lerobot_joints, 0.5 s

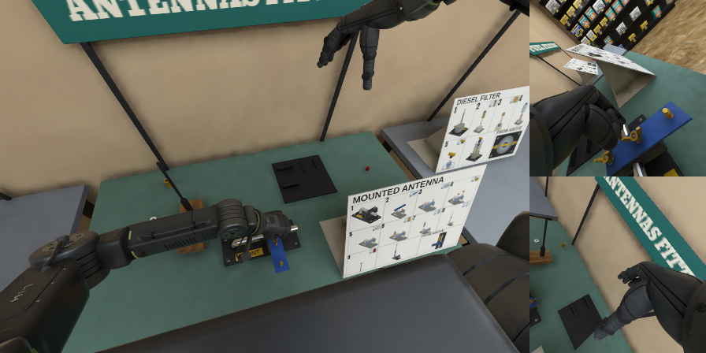R joints 141 71 -110 120 -77 72 -154, 440 -243 518, 0 1 -100, 91 42 0, 81, tips 13 -10 103, 18 89 104, 3 90 105, -11 90 102, -24 88 86. L joints 48 23 -90 112 50 -44 -3, 303 -111 129, 0 -15 -99, 1 99 -15, 0, tips 18 -37 67, 14 -40 105, 5 -37 63, -8 -34 55, -19 -33 50. Torso joints 910. Base. Head -14 55. Camera 124 -20 710, 56 -14 -82, -24 -97 0
{"right_j1.pos": 140.8, "right_j2.pos": 70.6, "right_j3.pos": -110.4, "right_j4.pos": 119.9, "right_j5.pos": -77.2, "right_j6.pos": 72.1, "right_j7.pos": -154.4, "right_grip.pos": 100, "right_thumb_x.pos": 12.6, "right_thumb_y.pos": -10.4, "right_thumb_z.pos": 103.3, "right_index_x.pos": 17.8, "right_index_y.pos": 89.0, "right_index_z.pos": 104.3, "right_middle_x.pos": 3.3, "right_middle_y.pos": 89.6, "right_middle_z.pos": 105.3, "right_ring_x.pos": -10.6, "right_ring_y.pos": 89.9, "right_ring_z.pos": 102.2, "right_little_x.pos": -23.7, "right_little_y.pos": 87.9, "right_little_z.pos": 85.8, "left_j1.pos": 47.5, "left_j2.pos": 23.0, "left_j3.pos": -89.5, "left_j4.pos": 111.7, "left_j5.pos": 49.6, "left_j6.pos": -43.7, "left_j7.pos": -2.5, "left_grip.pos": 0, "left_thumb_x.pos": 18.0, "left_thumb_y.pos": -37.4, "left_thumb_z.pos": 67.5, "left_index_x.pos": 14.4, "left_index_y.pos": -40.0, "left_index_z.pos": 104.6, "left_middle_x.pos": 4.9, "left_middle_y.pos": -36.8, "left_middle_z.pos": 62.7, "left_ring_x.pos": -8.3, "left_ring_y.pos": -33.7, "left_ring_z.pos": 55.4, "left_little_x.pos": -18.9, "left_little_y.pos": -32.8, "left_little_z.pos": 50.2, "t1.pos": 910.2, "forward.pos": 0.0, "left.pos": 0.0, "turn_left.pos": 0.0, "pan.pos": -13.9, "tilt.pos": 54.9}

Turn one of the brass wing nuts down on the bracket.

{"right_j1.pos": 140.8, "right_j2.pos": 70.6, "right_j3.pos": -110.4, "right_j4.pos": 119.9, "right_j5.pos": -77.2, "right_j6.pos": 72.1, "right_j7.pos": -154.4, "right_grip.pos": 100, "right_thumb_x.pos": 12.5, "right_thumb_y.pos": -10.3, "right_thumb_z.pos": 103.3, "right_index_x.pos": 17.8, "right_index_y.pos": 89.0, "right_index_z.pos": 104.3, "right_middle_x.pos": 3.3, "right_middle_y.pos": 89.6, "right_middle_z.pos": 105.3, "right_ring_x.pos": -10.6, "right_ring_y.pos": 89.9, "right_ring_z.pos": 102.2, "right_little_x.pos": -23.7, "right_little_y.pos": 87.8, "right_little_z.pos": 85.8, "left_j1.pos": 46.8, "left_j2.pos": 22.7, "left_j3.pos": -89.6, "left_j4.pos": 111.1, "left_j5.pos": 48.5, "left_j6.pos": -43.2, "left_j7.pos": -2.5, "left_grip.pos": 0, "left_thumb_x.pos": 17.5, "left_thumb_y.pos": -36.8, "left_thumb_z.pos": 67.0, "left_index_x.pos": 14.0, "left_index_y.pos": -39.7, "left_index_z.pos": 104.7, "left_middle_x.pos": 4.9, "left_middle_y.pos": -36.8, "left_middle_z.pos": 62.6, "left_ring_x.pos": -8.3, "left_ring_y.pos": -33.7, "left_ring_z.pos": 55.3, "left_little_x.pos": -18.0, "left_little_y.pos": -32.0, "left_little_z.pos": 50.5, "t1.pos": 910.2, "forward.pos": 0.0, "left.pos": 0.0, "turn_left.pos": 0.0, "pan.pos": -13.9, "tilt.pos": 54.9}
